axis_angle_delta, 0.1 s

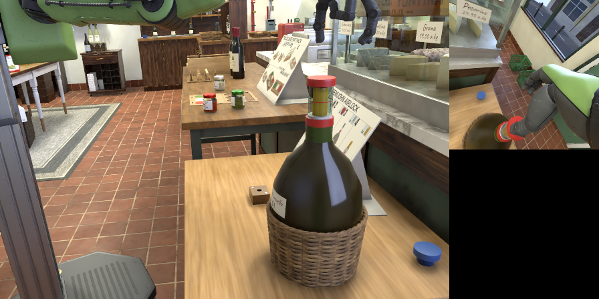R 497 -717 467, -1 1 -100, 29 -96 -1, 70, tips 15 4 124, 24 89 126, 6 89 125, -10 40 66. Base. Camera -8 -1211 510, 43 83 -35, 88 -48 -5

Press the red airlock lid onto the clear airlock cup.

position: 1.9 -0.2 1.0; rotation: 0.00 0.00 1.00 9.5; gripper: 7.1; thumb: 0.0 0.0 0.0; index: 0.0 0.0 0.0; middle: 0.0 0.0 0.0; ring: 0.0 0.0 0.0
base: 0.0 0.0 0.0
